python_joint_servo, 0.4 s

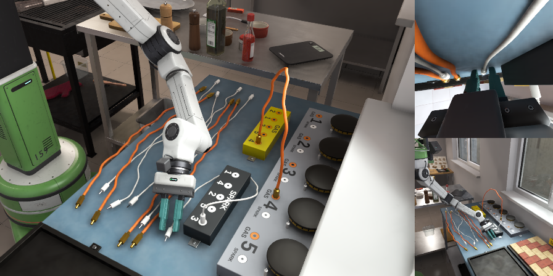R joints -41 42 102 71 -90 -27 -122, 808 -268 18, 28 -73 -62, 93 35 0, 22. Torso joints 591. Base. Camera 1152 -726 721, -37 70 -61, 88 48 1
arm.servo_j([-0.716, 0.728, 1.777, 1.248, -1.577, -0.465, -2.123])
arm.gripper.move(0.022)
torso.move(0.591)
base.move(0.000, 0.000, 0.000)

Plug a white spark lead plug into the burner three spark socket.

arm.servo_j([-0.715, 0.728, 1.776, 1.247, -1.577, -0.465, -2.122])
arm.gripper.move(0.000)
